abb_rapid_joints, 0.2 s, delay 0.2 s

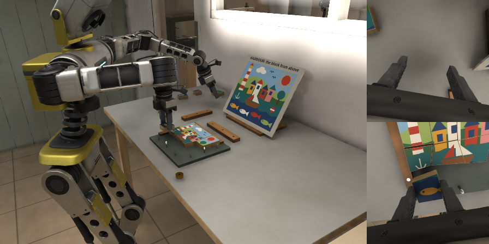R joints 93 -12 -107 92 -88 73 66, 295 129 76, 0 -1 -100, 59 -80 1, 42. L joints 87 74 -106 84 76 -53 31, 501 507 73, 36 15 -92, 26 -96 -6, 71. Torso joints 431. Base. Camera 468 -977 601, -8 90 -42, 100 7 -5
T_ROB_R: MoveAbsJ [92.8,-12.1,-107.3,91.6,-87.6,72.5,66.4], vmax, fine, tool0;
T_ROB_R: g_MoveTo 42.4;
T_ROB_L: MoveAbsJ [87.4,73.7,-105.6,83.6,76.1,-53.1,31.3], vmax, fine, tool0;
T_ROB_L: g_MoveTo 71.2;
Set_torso [430.5];
Set_base [0.0,0.0,0.0];

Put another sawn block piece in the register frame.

T_ROB_R: MoveAbsJ [92.1,-13.1,-107.7,90.9,-88.2,71.8,69.9], vmax, fine, tool0;
T_ROB_R: g_MoveTo 40.2;
T_ROB_L: MoveAbsJ [81.6,69.9,-101.3,58.5,82.6,-45.9,28.4], vmax, fine, tool0;
Set_base [-0.2,0.1,0.0];
